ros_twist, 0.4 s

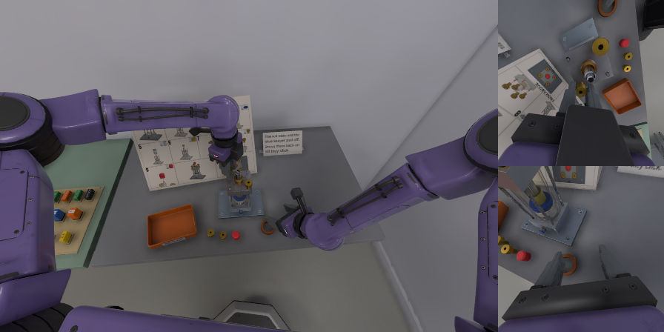R 434 -59 55, 52 45 -73, 66 -76 0, 65. L 511 109 177, 0 0 -100, -91 41 0, 22. Base. Head 6 51. Camera 126 7 685, 62 6 -78, 10 -99 0

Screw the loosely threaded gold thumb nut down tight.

right_twist: {linear: {x: 0.000, y: 0.000, z: 0.000}, angular: {x: 0.00, y: 0.00, z: 0.00}}
right_gripper: {position: 0.065}
left_twist: {linear: {x: 0.000, y: -0.002, z: 0.000}, angular: {x: 0.00, y: 0.00, z: -2.12}}
left_gripper: {position: 0.000}
cmd_vel: {linear: {x: 0.000, y: 0.000}, angular: {z: 0.000}}
head: {pan: 0.00, tilt: 0.00}
